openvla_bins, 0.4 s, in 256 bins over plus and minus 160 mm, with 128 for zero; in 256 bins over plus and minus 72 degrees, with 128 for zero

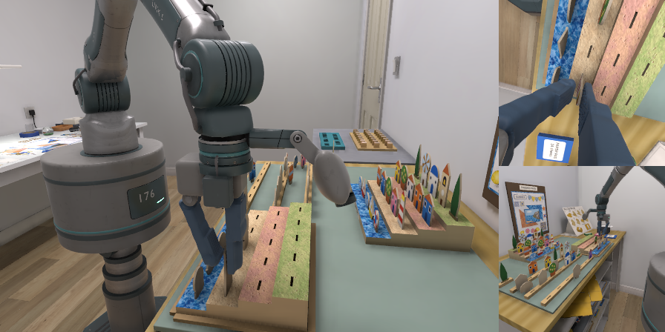R -27 131 431, 2 96 29, 98 4 -20, 12. Base. Camera 335, -3 -96 -29

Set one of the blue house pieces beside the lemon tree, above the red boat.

133 78 135 128 128 128 39 128 128 128
